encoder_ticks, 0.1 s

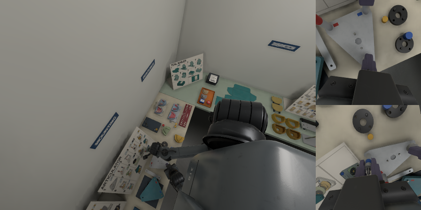R joints -23 3 -27 94 25 -71 114, 234 -119 75, 0 0 -100, -93 38 0, 18. L joints -17 7 -73 76 37 -37 8, 108 -70 42, 34 -22 -91, -54 -84 0, 0. Torso joints 744. Base. Camera 188 -58 1019, 21 -43 -88, -90 -43 0
1785,2081,1741,3123,2336,1243,3347,18,1851,2129,1215,2910,2469,1632,2135,0,744,0,0,2048

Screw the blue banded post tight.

1774,2012,1779,3110,2453,1268,3490,0,1852,2128,1217,2904,2464,1633,2138,0,744,0,0,2048
